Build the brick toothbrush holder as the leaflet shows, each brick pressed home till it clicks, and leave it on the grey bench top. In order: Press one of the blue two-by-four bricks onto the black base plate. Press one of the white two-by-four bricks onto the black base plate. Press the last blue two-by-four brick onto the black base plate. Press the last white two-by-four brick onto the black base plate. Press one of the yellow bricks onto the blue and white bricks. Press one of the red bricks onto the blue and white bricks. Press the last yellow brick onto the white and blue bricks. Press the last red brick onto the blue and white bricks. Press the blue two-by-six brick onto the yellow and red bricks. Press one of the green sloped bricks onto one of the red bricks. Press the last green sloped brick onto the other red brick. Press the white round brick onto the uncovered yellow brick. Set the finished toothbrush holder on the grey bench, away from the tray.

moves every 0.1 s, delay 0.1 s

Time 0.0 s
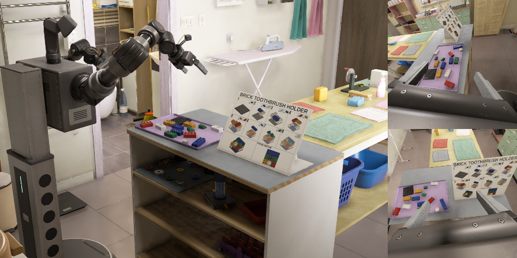C520 R502621768557568547572488431110e443584677 L407648862580544460442542430110e312651921

hold
B505500495
B518500483
B534499467
R505503503 B545498455
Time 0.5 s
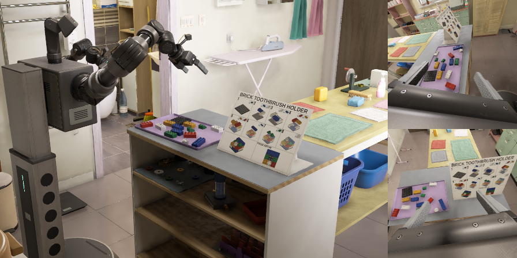C520 R504620765558567546569488429110e444584678 L411648862579544457440542432110e317651924

L507503503 B550498451
R503502500 B547498455
B537499465
B521499479
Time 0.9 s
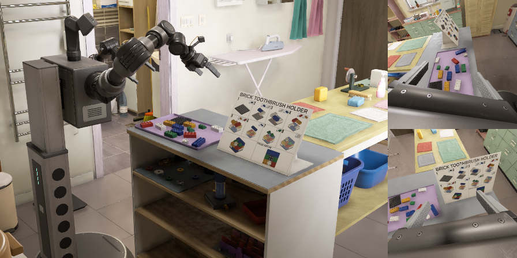C520 R518621757563568537559488420110e444584677 L440649866572544447431541441110e352651939

R495497498
R495497499 L494498499
hold
R500500501
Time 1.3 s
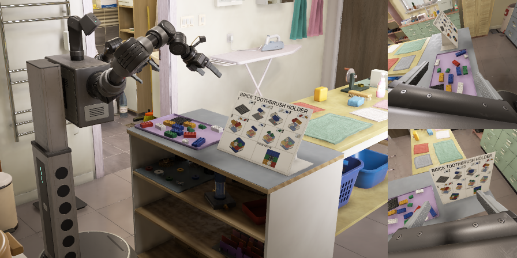C520 R519620754565567536557488419110e444584677 L443648865571544445430542443110e362651942

hold
hold
hold
hold
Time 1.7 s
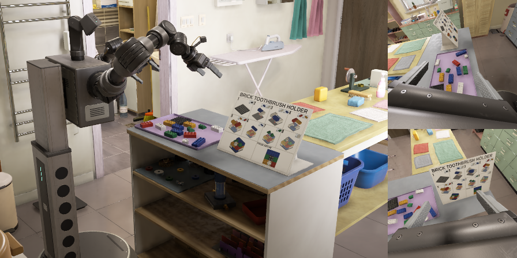C520 R519621755564568536557488419110e444584677 L443649865571544445430542443110e361651942

hold
hold
L500500509500498500500
L497500520500495500500
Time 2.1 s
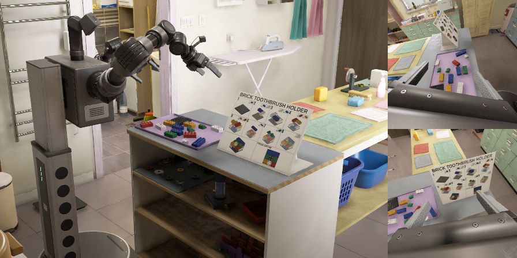C520 R519621755565568536557488419110e444584677 L443648865571544445430542442110e361651942

L494500532500492500500
L491500539500490500500
L489500545500488500500
L487500547500487500500
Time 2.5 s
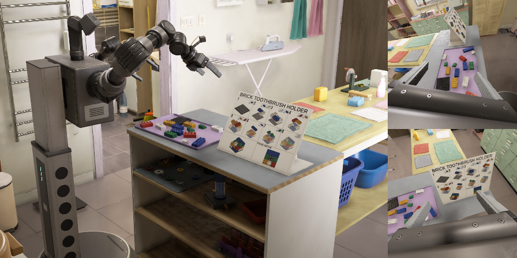C520 R519621755565568536557488419110e444584677 L441648879577544454437542434110e352651945

L487500543500488500500
L487500536500490500500
L490500526500493500500
L493499518500495500500
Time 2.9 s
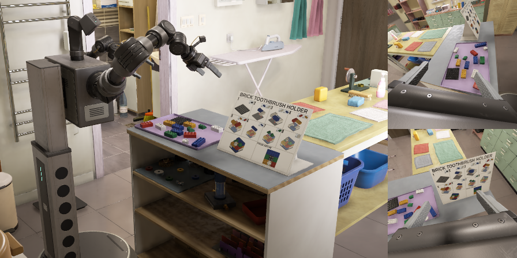C520 R519621755565568536557488419110e444584677 L435648896583544467448542425110e336650947

L497500510
hold
hold
L500500499
hold
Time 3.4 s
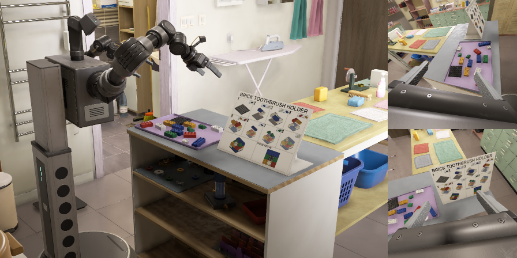C520 R519621755565568536557488419110e444584677 L434648900584544470451542424110e332650947

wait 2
R500501499
R501504498502501501500
R503510497504502502500
R504516495506503504500
R505521494507504505500e507521491
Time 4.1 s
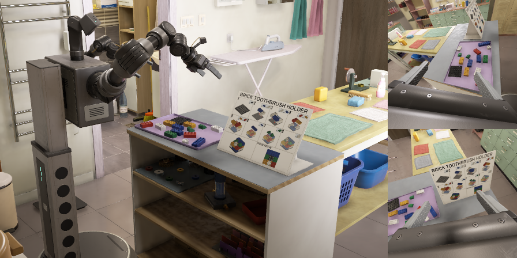C520 R519623754564567537556491418110e445587676 L434648900584544469451542424110e332650947

R506527496509505507500e509526490
R506533499511505508500e513533490
R505538505512504509500e517540491
R504543511512504510500e521543495 L500500500
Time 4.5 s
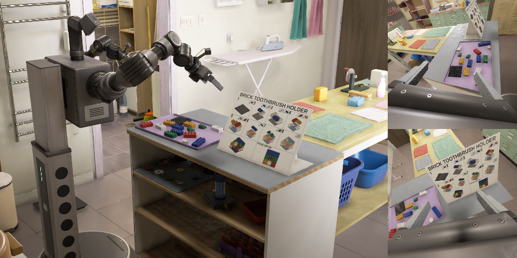C520 R522634753560568542551507414110e449598672 L434648900584544469451542424110e332650947

R501547519512503511500e525546500
R498548529512502512500e529548505
R494548540512500513500e533548513
R489548551511498514500e538548520
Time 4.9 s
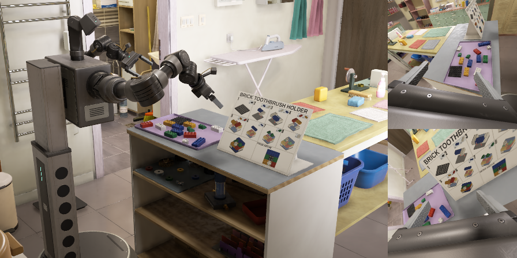C520 R523652760552568551544530416110e459617671 L434648899584544469451542424110e332650947

R483545560509496513500e540546529
R477541567507494512500e541540537 Le501500500
R470536571505492511500e542532545
R464529574503491510500e542523551
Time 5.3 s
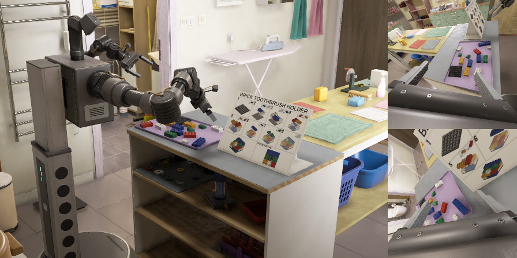C520 R516672784535569563541549423110e475636683 L434648899584544470451542424110e332650947

R458526573501490508500e540515559
R455521568499489505500e536505562
R452518562496488502500e533495568
R453516554494488500500e528486569
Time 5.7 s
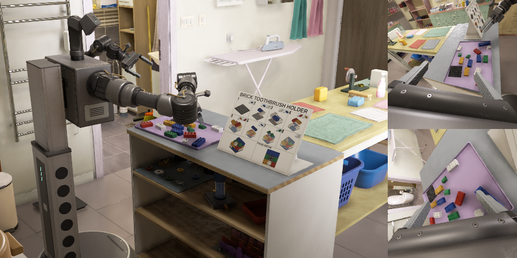C520 R500683814518571569545556430110e492643707 L434648900584544470451542424110e332650947

R455515545493488497500e520479569
R460514535492489494500e515472565
R466512526491490492500e508467562
R474511518491492490500e502462560
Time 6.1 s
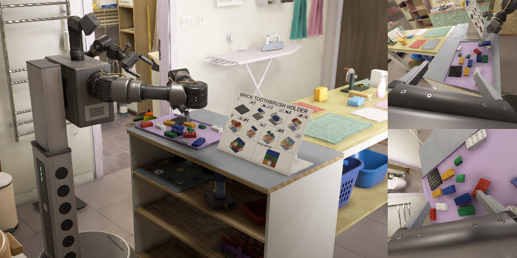C520 R482689834510577563559547434110e502635735 L434648900584544470451541424110e332650947

R482511511491493489500e497463554
R489508506491494488500e493463548
R495506502492496487500e489461545
R501504499493497487500e487464538
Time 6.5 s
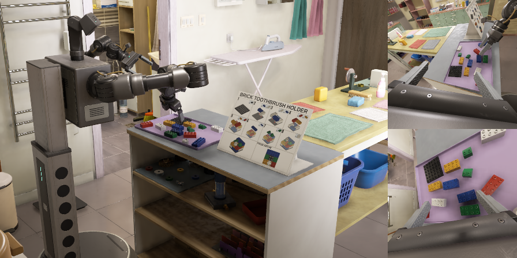C520 R474693840516582554571528436110e502619758 L434648900584544470451542424110e332650947

R505502498494497488500e486468531
R507500497495498489500e486472526
R508499497496499491500e486476522
R507498497497499493500e488481516
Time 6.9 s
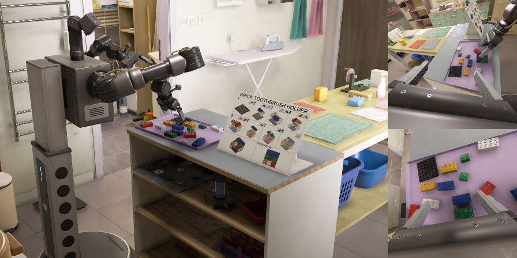C520 R475694839529583548577510437110e496606772 L434648900584544469451542424110e332650947

R506498497497500494500e491486513
R504499498498500496500e494492509
R502499499e497496504
Re499499501
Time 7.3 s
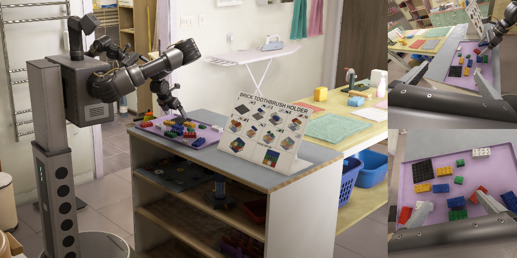C520 R478694838536582545578500437110e492600777 L434648900584544469451542424110e332650947

hold
hold
R500509500500500500460
R500519500500500500460
R500528500500500500463
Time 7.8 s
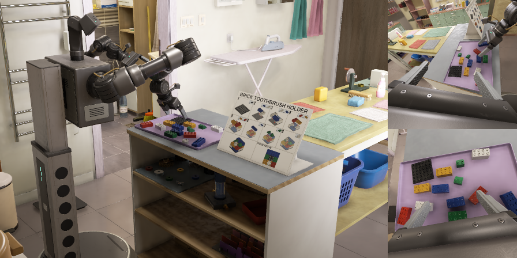C520 R478695838536582545578500438106e492601778 L434648900584544469451542424110e332650947

R500531500
R500526499
R500518499
R499509499
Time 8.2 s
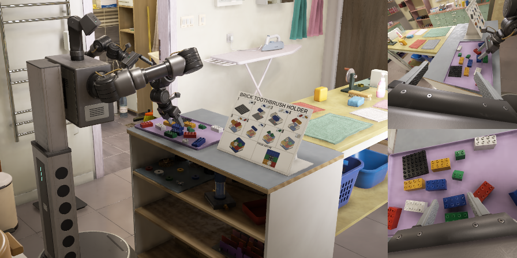C520 R478707838536582545578500438069e495612781 L434649900584544469451541424110e332650947

hold
hold
hold
R501508501e501506501
